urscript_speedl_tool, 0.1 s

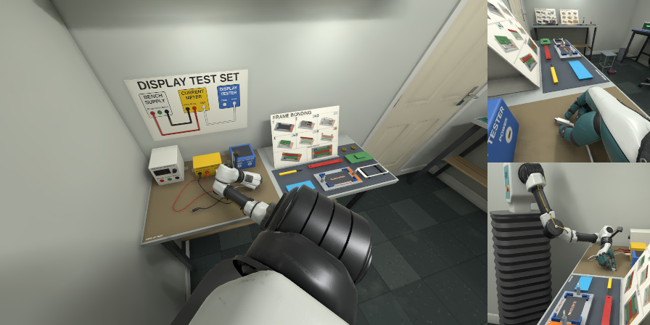R 65 691 545, 22 82 53, 95 -5 -31, 7, tips 16 31 125, 16 62 125, 6 44 74, -10 40 66, -22 39 59. Base. Head -55 46. Camera 706, 0 72 69, 100 0 0

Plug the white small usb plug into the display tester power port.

speedl(in_tool([0.000, 0.000, 0.000, 0.00, 0.00, 0.00]), a=5)
rq_move(238)
set_thumb([-0.009, 0.004, -0.001])
set_index([0.000, 0.000, 0.000])
set_middle([0.000, 0.000, 0.000])
set_ring([0.000, 0.000, 0.000])
set_little([0.000, 0.000, 0.000])
set_base([0.000, 0.000, 0.00])
set_head([0.00, 0.00])
